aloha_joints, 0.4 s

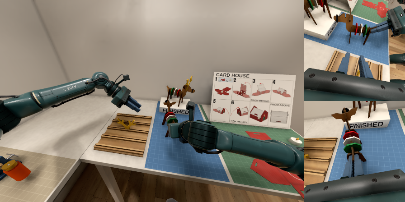R joints 69 32 -76 128 -151 88 72, 466 -37 91, 74 22 -64, 28 -96 -1, 3. L joints 89 54 -84 91 -53 63 -54, 518 151 140, 9 -74 -67, -99 -13 0, 26. Torso joints 280. Base. Camera 118 15 431, 84 14 -52, 16 -99 0
[1.554, 0.944, -1.473, 1.590, -0.931, 1.092, -0.935, 0.24, 1.206, 0.558, -1.329, 2.239, -2.638, 1.534, 1.258, 0.03, 0.280, 0.000, 0.000, 0.000]

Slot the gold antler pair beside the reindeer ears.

[1.460, 1.098, -1.438, 1.574, -0.861, 1.246, -1.191, 0.26, 1.207, 0.558, -1.329, 2.239, -2.637, 1.534, 1.257, 0.00, 0.280, 0.000, 0.000, 0.000]
